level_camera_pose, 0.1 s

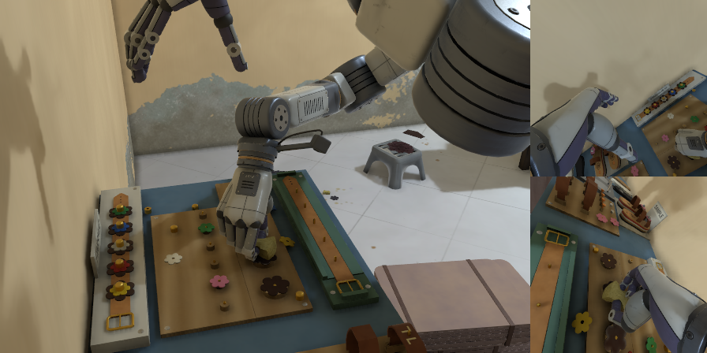R -24 535 715, 0 100 0, -28 0 -96, 5, tips 19 31 107, 18 58 108, 7 44 72, -9 40 64, -21 39 58. L -91 190 625, 0 100 0, 99 0 14, 96, tips 15 12 123, 21 -106 124, 4 -106 125, -13 -107 122, -28 -104 102. Base. Camera 546, -1 48 88, 100 1 0
R494634429500600500472500404005t500500500i500500500m500500500r500500500l500500500 L477547406500600500599500514096t500500500i500500500m500500500r500500500l500500500 B500500500

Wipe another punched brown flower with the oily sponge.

R491635427500600500471500404002t499501499i501495499m500500499r500500499 L477548406500600500599500514096
